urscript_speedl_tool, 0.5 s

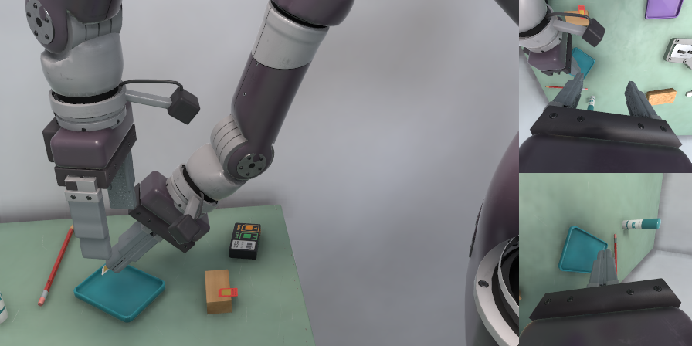R -185 510 594, -73 67 -14, -66 -74 -12, 0. L -158 382 504, 0 100 -1, -11 -1 -99, 76. Camera 572, 0 54 84, 100 0 0

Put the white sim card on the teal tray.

speedl(in_tool([-0.001, -0.009, 0.006, 0.00, 0.00, 0.00]), a=5) # right
rq_move(255) # right
speedl(in_tool([0.000, 0.000, 0.000, 0.00, 0.00, 0.00]), a=5) # left
rq_move(49) # left
